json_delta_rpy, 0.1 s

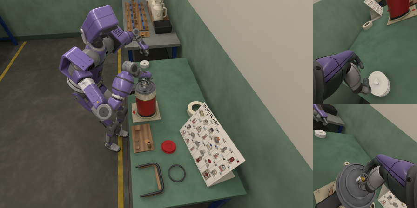R 407 -5 303, 0 1 -100, 51 86 1, 28, tips 16 25 124, 23 69 125, 6 67 125, -10 43 56. L 145 557 128, 1 1 -100, -96 27 0, 20, tips 16 -23 106, 17 -71 108, 6 -44 74, -10 -40 66. Base. Camera 811 -833 1122, -24 62 -75, 93 36 0

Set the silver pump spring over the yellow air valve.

{"right": {"position": {"x": 0.2, "y": -0.5, "z": -0.5}, "grip": 0.14}}
